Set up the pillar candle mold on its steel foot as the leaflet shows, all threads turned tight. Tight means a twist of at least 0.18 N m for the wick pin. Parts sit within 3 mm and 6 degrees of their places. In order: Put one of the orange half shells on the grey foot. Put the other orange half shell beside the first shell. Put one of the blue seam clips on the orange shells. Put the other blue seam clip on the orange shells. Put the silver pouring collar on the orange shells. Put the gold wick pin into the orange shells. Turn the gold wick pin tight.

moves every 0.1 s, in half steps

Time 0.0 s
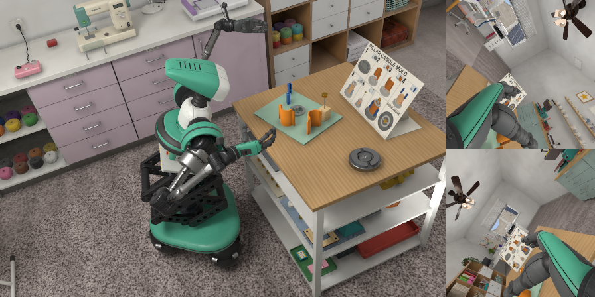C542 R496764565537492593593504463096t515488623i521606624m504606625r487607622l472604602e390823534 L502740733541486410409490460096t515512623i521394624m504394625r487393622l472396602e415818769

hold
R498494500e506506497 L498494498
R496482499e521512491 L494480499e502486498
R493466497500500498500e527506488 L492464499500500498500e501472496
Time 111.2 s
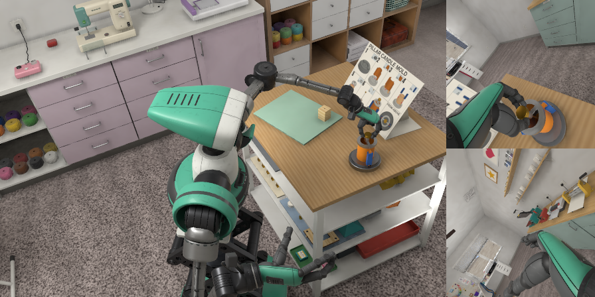C542 R520715397567492574574504433096t515488623i521606624m504606625r487607622l472604602e436795396 L608802583500600500402500521022t515474625i524437625m507436625r490457556l478458551e506739617

L499504504498578500500
L499502504500580500500
L501502504500584500500
L500504502498590500500
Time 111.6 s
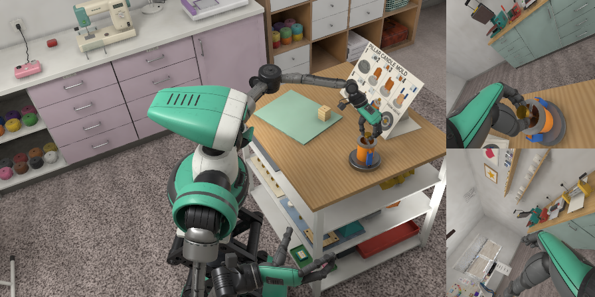C542 R519715397567492574574504433096t515488623i521606624m504606625r487607622l472604602e436795396 L608802583500600501432499573022t516473625i524437626m507436625r490457556l478458551e511740614

L500504502498592500500
L500502502498588500500
L501504504498574500500
L500504502498556500500t499483495m499508497
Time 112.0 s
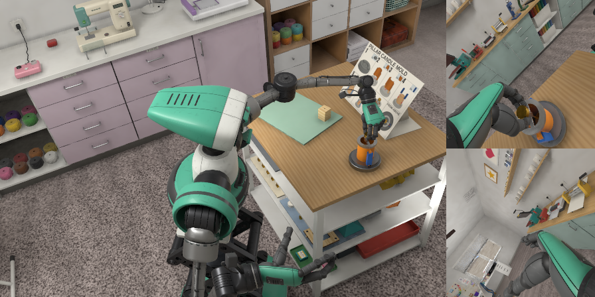C542 R520715397567492574574504433096t515488623i521606624m504606625r487607622l472604602e436795396 L607802583500600499484501599022t516473625i524437626m507436625r490457556l478458551e525744602

L500502502500536500500
L500502502500522500500
hold
hold
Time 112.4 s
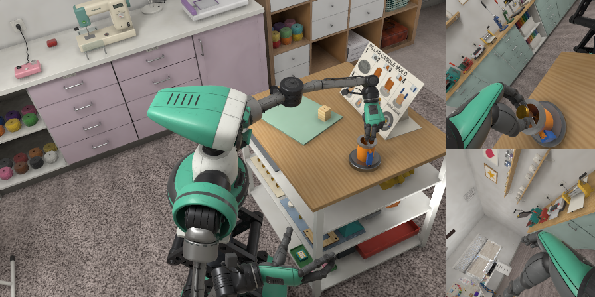C542 R519715397567492574574504433096t515488623i521606624m504606625r487607622l472604602e436795396 L607802583500600499498501600022t516473625i524437626m506436625r490457556l478458551e530745594

L500500500
hold
hold
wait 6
L502502500500502500500t499491497i499506498m500504498
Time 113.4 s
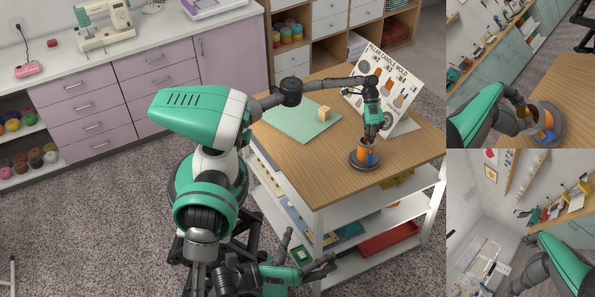C542 R520715397567492574574504433096t515488623i521606624m504606625r487607622l472604602e436795396 L607802583500600499498501600022t516473625i524437625m506436625r490457556l478458551e530745595

Lt500499500i500501500m500501500
L502502500502486500500t500501500i500499500m500499500
L502502500502464500500t500501500i500498500m500498500
L500502502502436500500t500501500i500498500m500497500
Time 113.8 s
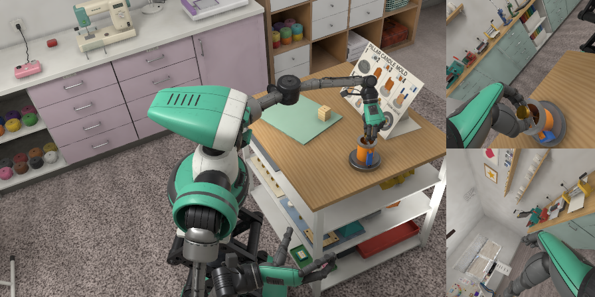C542 R520715397567492574574504433096t515488623i521606624m504606625r487607622l472604602e436795396 L608802583500600501486499599026t516476625i524435626m506435625r490457556l478458551e526745599

L500500500500416500500t500502500i500497500m500497500
L498498500498408498500t500504500i500493500m500495500r500501502l500501501
L498498498500406498500t500502500r500502506l501502505e431482555
L500498498500412498500i500497500m500497500r500502504l500501504
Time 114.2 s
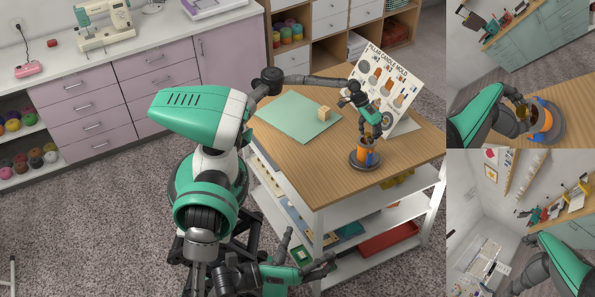C542 R520714397567492574574504433096t515488623i521606624m504606625r487607622l472604602e436795396 L608802583499600501428499569034t516479625i524429626m506430625r490458558l478459552e511742614

L502498498500418498500t500499500r500503504l500501503
L502498500500422498500r500502504l500500502
L500500500500420498500
L500500500500418500500
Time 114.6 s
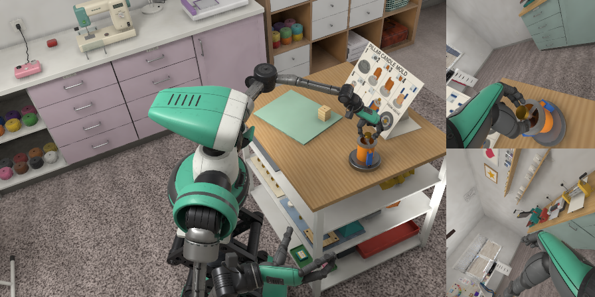C542 R520714397567492574574504433096t515488623i521606624m504606625r487607622l472604602e436795395 L608802583500600500401500516034t516478625i524429626m506429625r490461563l478460556e506741617

L500500500500412500500r500500502l500500502e520488487
L502498500500406500500
L502498502502402500500
L500502502502402502500r500499501l501500501
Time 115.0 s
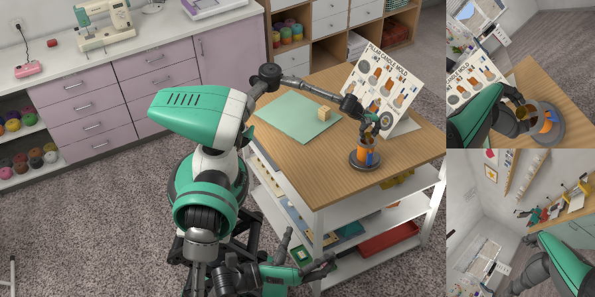C542 R520715397567492574574504433096t515488623i521606624m504606625r487607622l472604602e436795396 L608802583500600498413499450034t516478625i524429626m506429625r490461565l478460558e512739613

L502500502502402502500e563486444
L500500502502402502500
L500498500502400502500l500501501
L496502499500404502500
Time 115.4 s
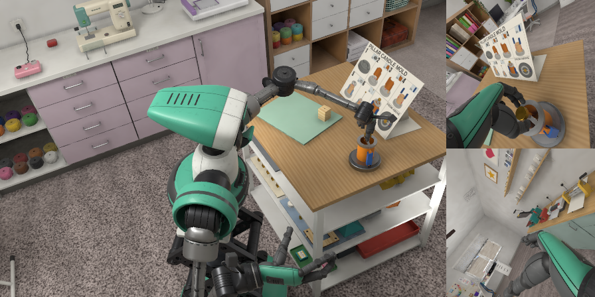C542 R520715397567492574574504433096t515488623i521606624m504606625r487607622l472604602e436795396 L608802584501600498469499405034t516478625i524429626m506429625r490460566l479460559e526737600

L496502499500416502500e549506432
L498500500500430502500
L498498500500450502500
L498500498500470502500
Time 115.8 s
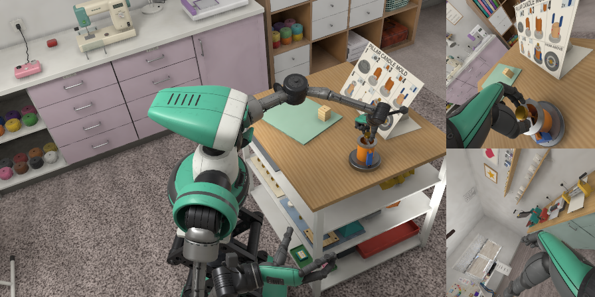C542 R520715397567492574574504433096t515488623i521606624m504606625r487607622l472604602e436795396 L608802583501600499521498402034t516478625i524429626m506429625r490460566l478461560e534739588

L498500500500486502500
hold
hold
hold
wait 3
